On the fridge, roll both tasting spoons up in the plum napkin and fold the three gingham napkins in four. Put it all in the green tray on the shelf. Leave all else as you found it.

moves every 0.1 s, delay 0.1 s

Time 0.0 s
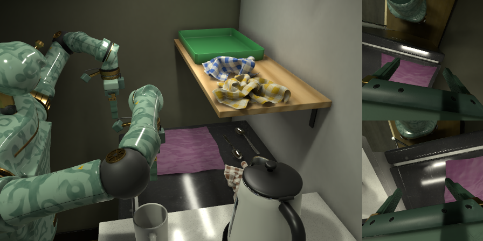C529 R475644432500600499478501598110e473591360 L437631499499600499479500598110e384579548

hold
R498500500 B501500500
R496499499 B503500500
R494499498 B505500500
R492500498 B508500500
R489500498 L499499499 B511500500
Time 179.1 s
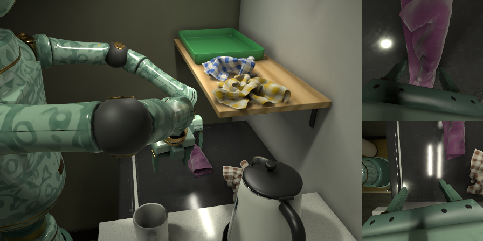C529 R489641429490596526593500538080e477560350 L504671493507599487598496521079e440583519

hold
hold
L500500500500500500490
L500500500500500500490
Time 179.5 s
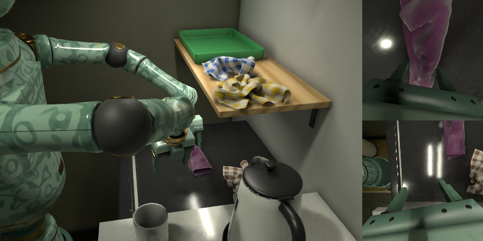C529 R489641429490596526593500538080e477560350 L505671493507599487598496521056e440583519

L500500499500500500496
hold
hold
hold
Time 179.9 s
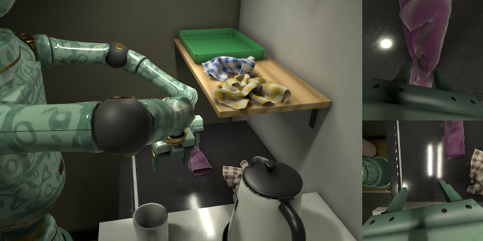C529 R489641429490596526593500538080e477560350 L505671493506599487598496521052e440583519

L500500501500500500490
L500500501500500500490
L500500500500500500497
hold
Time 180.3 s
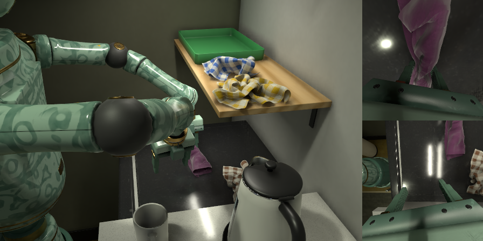C529 R489641429490596526593500538080e477560350 L505672493506599487598496521042e440583519

hold
hold
L499499500500500500490
L499500500500500500490
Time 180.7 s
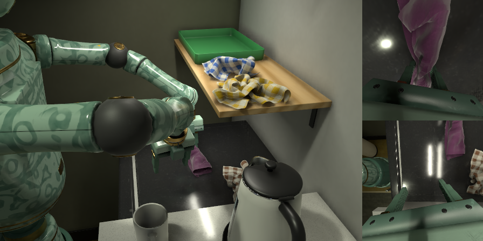C529 R489641429490596526593500538080e477560350 L505671493506599487598496521030e440583519

L500500500500500500497
hold
hold
hold
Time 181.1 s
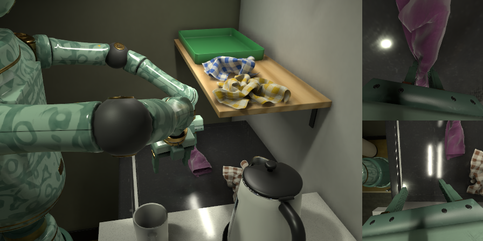C529 R489641429490596526593500538080e477560350 L505672493506599487598496521027e440583518

L499500500500500500490
L500500500500500500490
L500500500500500500496
hold
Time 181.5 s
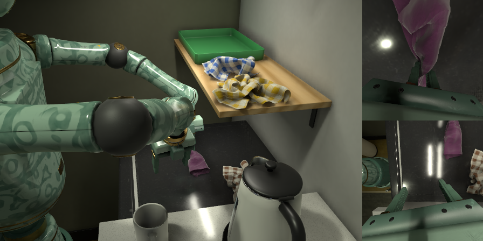C529 R489641429490596526593500538080e477560350 L505672493506599487598496521014e440584518

hold
hold
L499500500500500500493
L500500500500500500493
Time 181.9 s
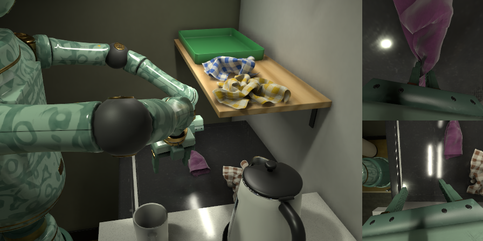C529 R489641429490596526593500538080e477560350 L505672493506599487598496521006e440583518

hold
hold
hold
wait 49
L498494500500500497500e498490507
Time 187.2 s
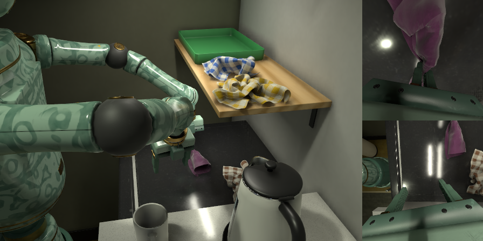C529 R489641429490596526593500538080e477560350 L505672493506599487598496521006e440584518

L496487501501500495500
L494479502503501493490
L492475501503501492500
L490472501503501492500
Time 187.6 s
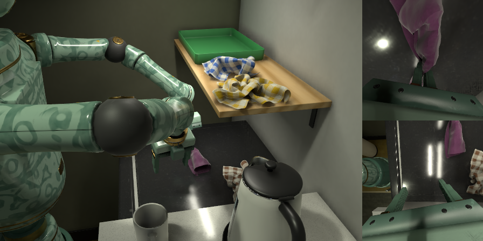C529 R489641429490596526593500538080e477560350 L504666493514598489597488520006e437575525

L489473501503500493500
L488473501504500494500
L487474501504500494500
L487477502503500495500
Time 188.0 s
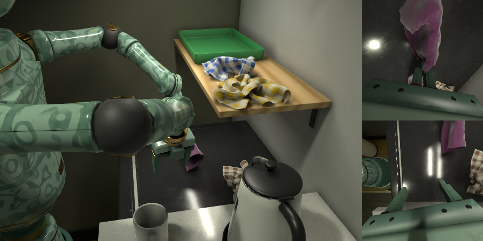C529 R489641429490596526593500538080e477560350 L499655494525597494595477519006e432565532

L488481502503499496500
L491486501
L493490500502500499500
L496494500501500499500e498493501
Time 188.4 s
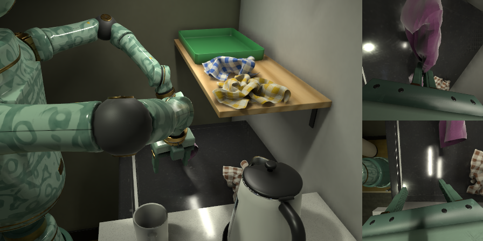C529 R489641429490596526593500538080e477560350 L495648495529596498594472519006e428561535

hold
hold
hold
hold
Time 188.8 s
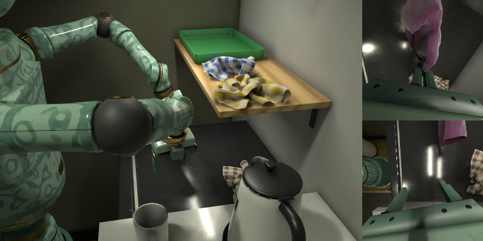C529 R489641429490596526593500538080e477560350 L494647495530595498594471519006e428560535

hold
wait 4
L496489501501500498500
L492478502502500497500
L489466504504500495500
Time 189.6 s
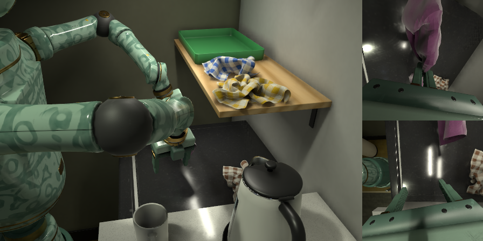C529 R489641429490596526593500538080e477560350 L493643495532595499593468519006e426557537

L488460505504499494500
L488455504504499494500
L490455503504500494500
L493454502504500495500e484476503
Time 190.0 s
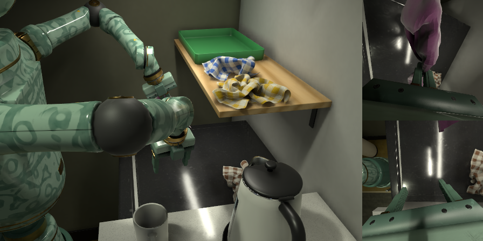C529 R489641429490596526593500538080e477560350 L489625497541591505590459517006e418548541

L495454501503500495500e484475501
L495452500503500495500
L496452501503500496500
L496452501503500496500
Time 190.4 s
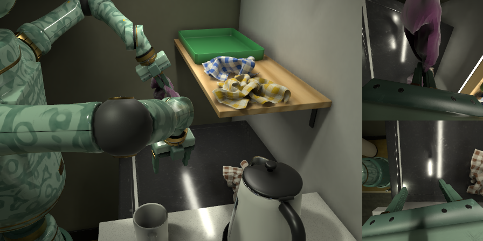C529 R489641429490596526593500538080e477560350 L487605497547588509586452515006e411538542

L497453500503500496500
L498454500503500496500
L500453501503500495500
L502452504503500494500
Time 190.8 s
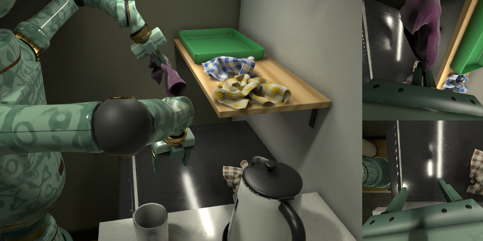C529 R489641429490596526593500538080e477560350 L486586498553584512583446513006e406531541

L505450508503500493500e486484497
L509449513502500493500
L512448516502500492500
L515453520502500491500
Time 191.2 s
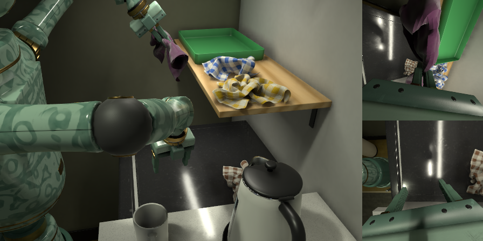C529 R489641428490596526593500538080e477560350 L490565502561578514577438511006e401526540

L518461523503500491500
L519474524502501491500
L519487524502501492500
L521494527502500492500
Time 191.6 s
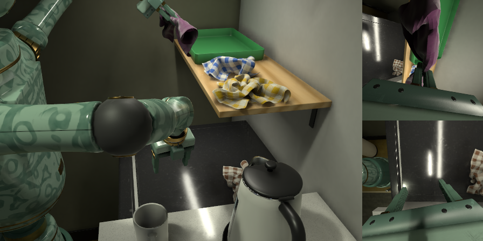C529 R489641429490596526593500538080e477560350 L498554512570570516570429509006e400528542

L522498529502500493500
L525499531501500493500e503511505
L527500533501500493500
L529501536501500493500
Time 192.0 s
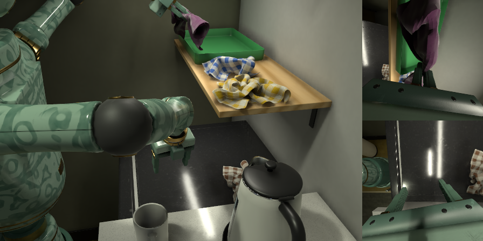C529 R489641429490596526593500538080e477560350 L509554525576563517563422507006e402533544

L530503538502500493500
L529504537501500494500
L526504533501500495500
L520503525501500496500
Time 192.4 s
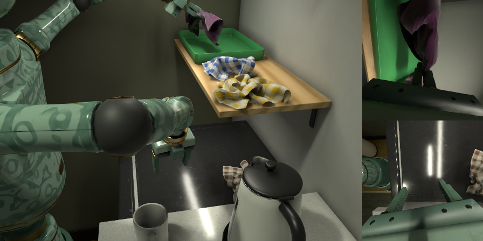C529 R489641429490596526593500538080e477560350 L521556540580557518557418506006e408539544

L515503517501501497500
L508501509
L502500503500500499500
hold
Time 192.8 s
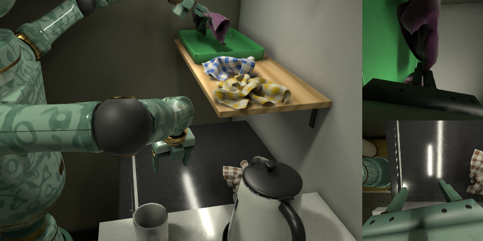C529 R489641429490596526593500538080e477560350 L526557545582554517554416505006e410541544

hold
hold
hold
hold
hold
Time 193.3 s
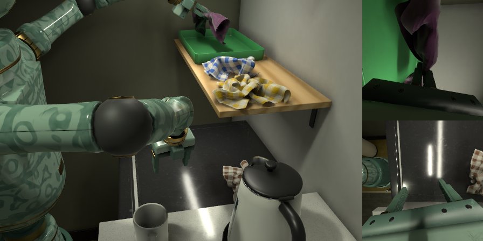C529 R489641429490596526593500538080e477560350 L525557545582554518554416505006e410541544

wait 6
L500504500499500500500
L501511501498500500500
L503517503498500500500e501504501
L505520503497500501500
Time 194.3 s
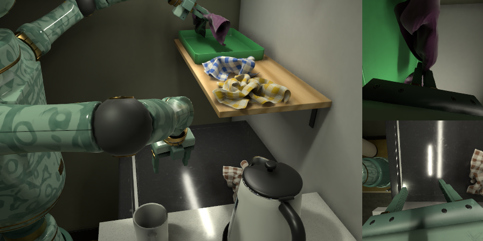C529 R489641429490596526593500538080e477560350 L526560545582555517555416507006e410542544

L509519503497500501500
L512519503497500501500
L516517504498500500500
L518516504498500500500
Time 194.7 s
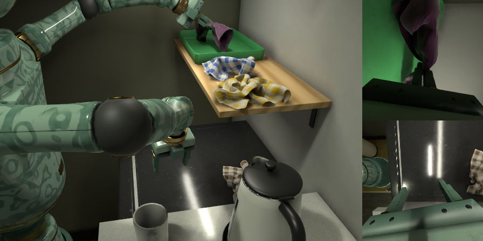C529 R489641429490596526593500538080e477560350 L530569547581557514556418510006e415545542

L518515504
L518514504499500500500
L518513504
L519513504499500499500
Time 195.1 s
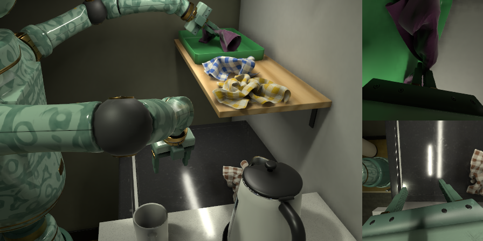C529 R489641429490596526593500538080e477560350 L538575549581558513556418512006e423550538

L520511504
L520510505
L518507504500499499500
L516506503500499498500
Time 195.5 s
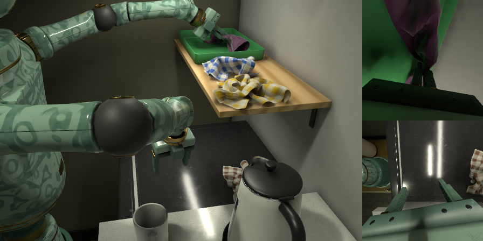C529 R489641429490596526593500538080e477560350 L547580551581557512556418513006e432555530

L513503503
L509502502
L504500501
hold
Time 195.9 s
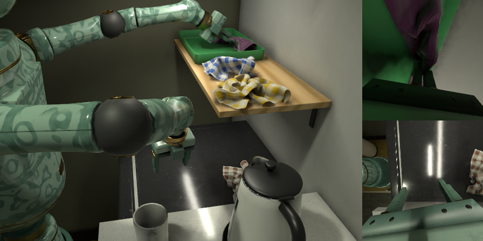C529 R489641429490596526593500538080e477560350 L552582552582556512555417513006e438558524

hold
L499499500
hold
L500499500500500500516
L502496500
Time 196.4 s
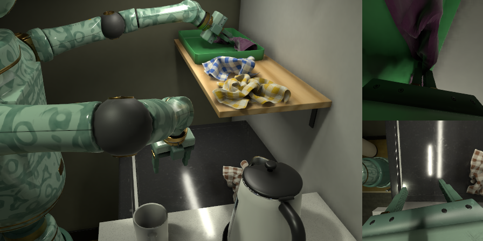C529 R489641429490596526593500538080e477560350 L552582552582556513555417513006e438558524

L503494500500500500518
L502493499
L501492500
L498491501
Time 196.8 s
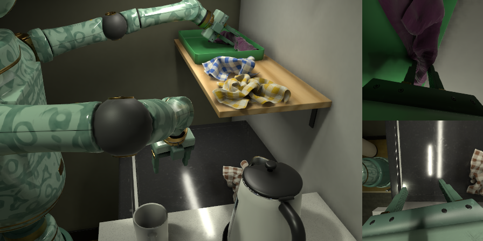C529 R489641428490596526593500538080e477560350 L553580552582556513555417513029e441557519

L497492500500500500504
L495492500
L493493498500500501500
L490493499
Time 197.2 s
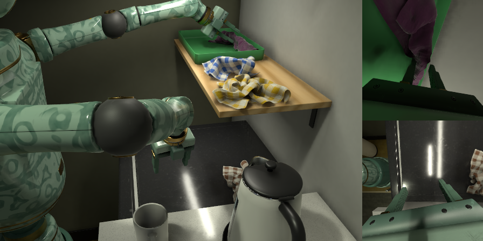C529 R489641429490596526593500538080e477560350 L552577552582556513555417513033e438555522

L488493498500500501504
Re500500500 L485494497500501502500e482488519
L483495496
L483493495499500503500
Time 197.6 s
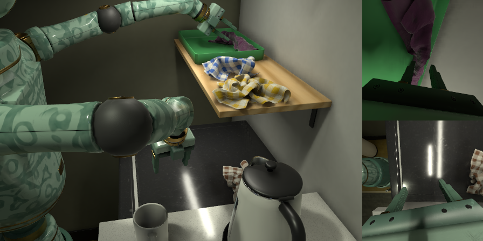C529 R489641429490596526593500538080e477560350 L547575551580558513557419513037e431551530

L484492493499499504500
L482488490499499505500
L479486488498500506500
L476484487498500507500
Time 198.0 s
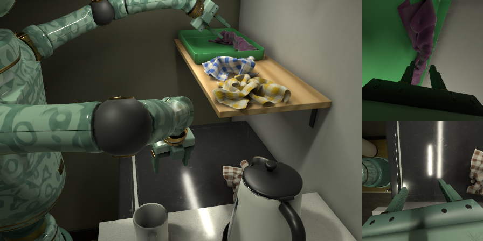C529 R489641429490596526593500538080e477560350 L540571548577563513561422515037e425546535

L475484486498500508500
L475484487499499508500
L476484487499499508500
L478485488498499507500e490485500
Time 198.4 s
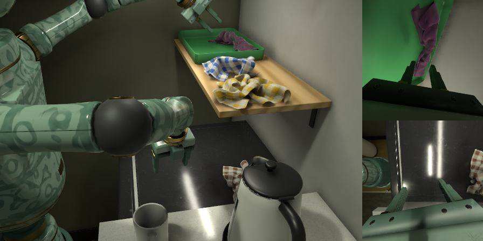C529 R489641429490596526593500538080e477560350 L530564543570570512569429517037e420540536

L481488489498500506500e492486499
L486490492499500504500
L490493494500500503500
L494496497
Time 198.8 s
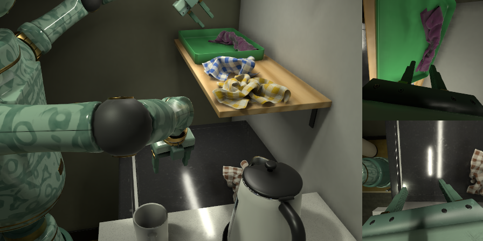C529 R489641429490596526593500538080e477560350 L523560539565575511573434518037e417536536

hold
hold
hold
L500501502502502501500
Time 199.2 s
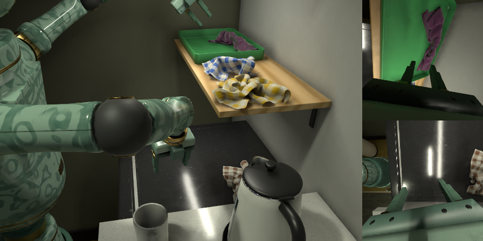C529 R489641429490596526593500538080e477560350 L522559538564576511574435518037e417535537

L500502505505505502500
L501503508508508503500
L501504510510510503500
L501505511512510503500
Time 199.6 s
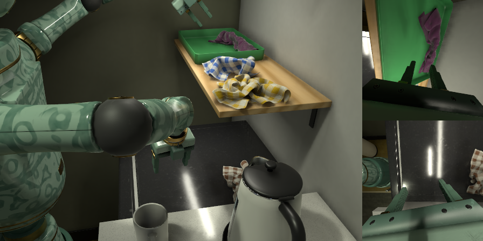C529 R489641429490596526593500538080e477560350 L522561541562577512577437504037e418537536

L500505512512510503503
L500504511512511503500
L500504511512511503500
L500505511513511503500
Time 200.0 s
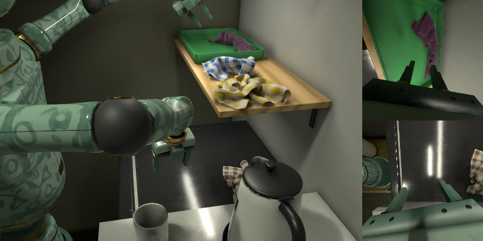C529 R489641429490596526593500538080e477560350 L523563546561577516579442481040e419539537

L501505511513511504500
L501504511513511504500
L501504511512512503500
L500505512512512503500
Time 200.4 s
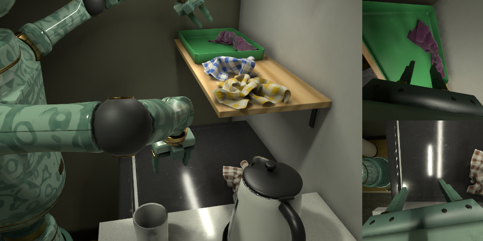C529 R489641428490596526593500538080e477560350 L523565551560577520576451457040e420541537

L500505512513511503503
L501504511513511503500
L501504511512511504500
L501504511512511504500e501500499
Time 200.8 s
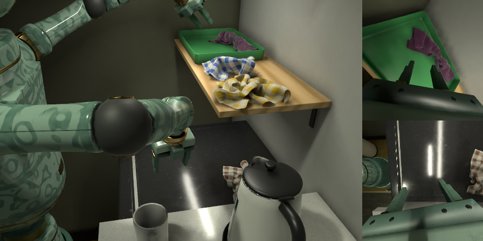C529 R489641429490596526593500538080e477560350 L524567556560576524569465437043e421543537

L501504511513511503500
L501504511513511503500
L501504511512511503500
L501504511512511503500
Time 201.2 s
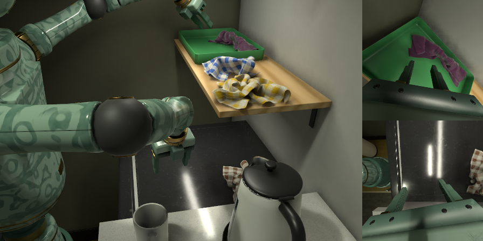C529 R489641429490596526593500538080e477560350 L524569561561574527559481422043e421544537

L501505511512510503500
L500504510510509503500
L500503509508508502500
L500502507507506502500
